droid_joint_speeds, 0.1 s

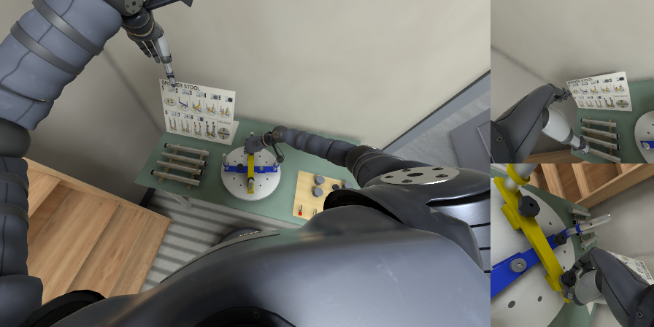R joints 29 40 -57 74 86 -35 -87, 533 -208 88, 37 -4 -93, 10 100 0, 18, tips 16 24 124, 15 69 126, 6 45 69, -10 42 62, -21 40 56. L joints 87 17 -67 91 52 -97 63, 603 24 539, 0 0 -100, -100 0 0, 96, tips 15 12 123, 21 -106 124, 4 -106 125, -13 -107 122, -28 -104 102. Torso joints 845. Base. Head -20 62. Camera 111 -22 820, 44 -16 -88, -34 -94 0

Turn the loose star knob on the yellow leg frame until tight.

[0.00, -0.01, 0.01, -0.03, 0.02, -0.01, -0.03, 0.77, 0.000, 0.000, 0.000, 0.000, 0.000, 0.000, 0.000, 0.000, 0.000, 0.000, 0.000, 0.000, 0.000, 0.000, 0.000, 0.00, -0.01, 0.00, -0.02, 0.00, 0.01, -0.01, 0.00, 0.000, 0.000, 0.000, 0.000, 0.000, 0.000, 0.000, 0.000, 0.000, 0.000, 0.000, 0.000, 0.000, 0.000, 0.000, 0.000, 0.000, 0.000, 0.00, 0.00, 0.00]
